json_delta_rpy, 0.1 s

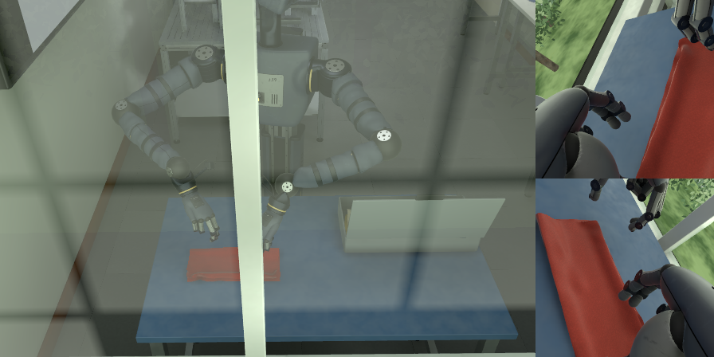R 520 -85 105, 0 0 -100, 58 82 0, 66, tips 15 6 124, 24 87 126, 7 87 126, -10 40 66, -21 39 60. L 554 105 105, 0 0 -100, -88 47 0, 65, tips 15 -7 124, 24 -87 125, 6 -87 125, -10 -41 66, -21 -39 60. Base. Camera 1681 477 1272, -76 -23 -60, -28 96 -2

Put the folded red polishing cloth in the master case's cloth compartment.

{"right": {"position": {"x": -2.0, "y": 0.5, "z": 1.2}, "rotation": {"roll": -0.1, "pitch": 0.0, "yaw": 0.8}}, "left": {"position": {"x": 0.5, "y": -1.3, "z": 0.8}, "rotation": {"roll": -0.1, "pitch": -0.1, "yaw": -0.8}}}
